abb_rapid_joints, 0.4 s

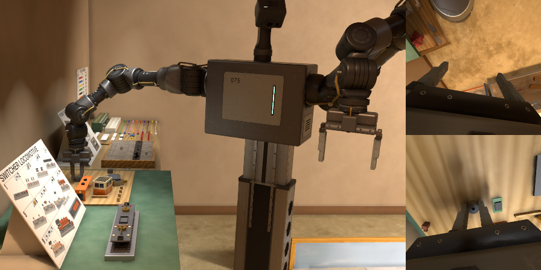R joints 90 100 -131 77 -50 8 36, 172 -759 27, 0 0 -100, -55 84 0, 24. L joints -31 139 31 121 -58 29 156, 440 366 349, 0 0 -100, 0 100 0, 110. Torso joints 810. Base. Camera 1477 489 605, -88 -44 -21, -45 89 4
T_ROB_R: MoveAbsJ [90.5,100.1,-131.2,76.8,-50.1,8.3,36.5], vmax, fine, tool0;
T_ROB_R: g_MoveTo 24.2;
T_ROB_L: MoveAbsJ [-30.7,139.4,30.7,120.6,-57.9,29.0,155.6], vmax, fine, tool0;
T_ROB_L: g_MoveTo 110.0;
Set_torso [810.3];
Set_base [0.0,0.0,0.0];

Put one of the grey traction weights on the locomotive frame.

T_ROB_R: MoveAbsJ [90.3,101.0,-128.5,77.4,-52.4,7.5,35.7], vmax, fine, tool0;
T_ROB_R: g_MoveTo 12.8;
T_ROB_L: MoveAbsJ [-30.6,139.4,30.7,120.7,-57.9,28.9,155.6], vmax, fine, tool0;
Set_base [0.0,-0.1,0.0];
